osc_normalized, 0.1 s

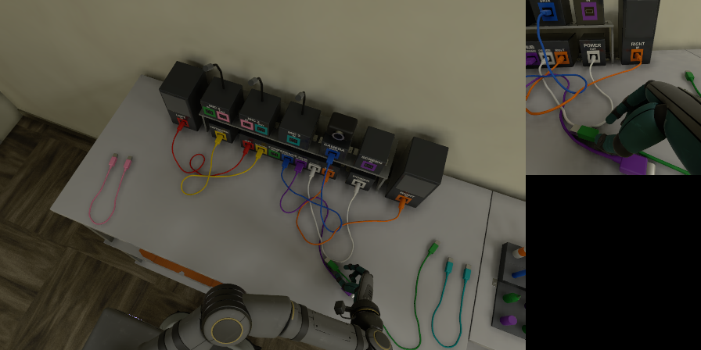R 472 -344 32, 30 64 -70, 91 -42 1, 9, tips 13 23 104, 13 54 105, 5 36 62. Base. Camera 233 -233 1000, 39 17 -91, 37 -93 -1

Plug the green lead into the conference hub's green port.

[0.002, 0.000, -0.030, 0.000, 0.000, 0.000, 0.85, 0.000, 0.000, 0.000, 0.000, -0.008, 0.000, 0.000, 0.000, 0.000, 0.000, 0.000, 0.000]
